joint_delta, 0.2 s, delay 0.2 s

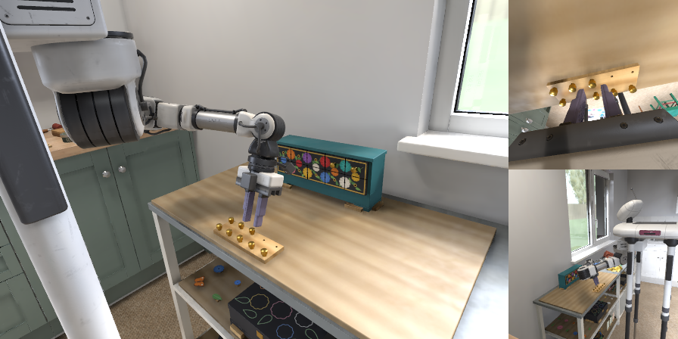R joints -62 82 104 134 -93 -92 -73, 494 -35 65, -34 0 -94, 0 -100 0, 28. Torso joints 650. Base. Camera 99 -490 427, 63 69 -36, 71 -70 -8

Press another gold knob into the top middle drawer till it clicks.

R500489524492525510505500 B500500500
